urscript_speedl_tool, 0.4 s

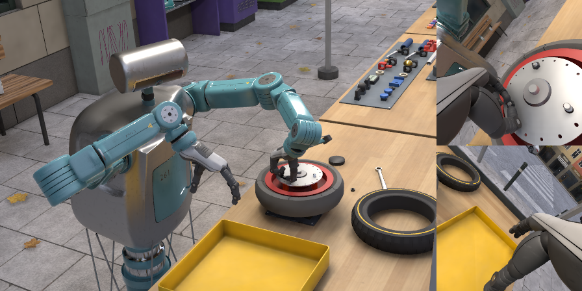R -68 754 1282, 0 100 0, 89 0 -45, 96, tips 15 -12 123, 21 106 124, 4 106 125. L 127 904 1584, 0 100 0, 64 0 -77, 5, tips 17 -32 107, 18 -61 108, 7 -43 74. Base. Camera 1020, -3 44 90, 100 8 0

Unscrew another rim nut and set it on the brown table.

speedl(in_tool([0.000, 0.000, 0.000, 0.00, 0.00, 0.00]), a=5) # right
rq_move(0) # right
set_thumb([0.000, 0.000, 0.000]) # right
set_index([0.000, 0.000, 0.000]) # right
set_middle([0.000, 0.000, 0.000]) # right
speedl(in_tool([0.000, 0.004, -0.001, 0.00, 0.00, -0.96]), a=5) # left
rq_move(247) # left
set_thumb([0.000, 0.003, -0.001]) # left
set_index([0.001, 0.004, -0.001]) # left
set_middle([0.000, 0.000, 0.000]) # left
set_base([0.000, 0.000, 0.000])
